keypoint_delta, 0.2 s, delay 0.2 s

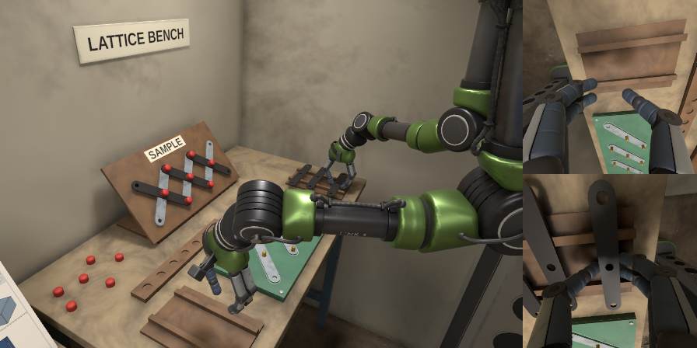R 302 596 1072, 3 100 -2, 88 -4 -46, 25, tips 0 -22 146, 12 20 147, -12 20 147. L -41 517 471, 1 100 0, -77 1 64, 35, tips 0 26 145, 12 -26 147, -12 -26 146. Base. Camera 613, 2 47 88, 100 -5 0

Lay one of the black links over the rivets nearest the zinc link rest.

R498480496512500492485501508t500508497i500493498m500493498 L500500500503500498496500503t500500500i500500500m500500500 B500500500
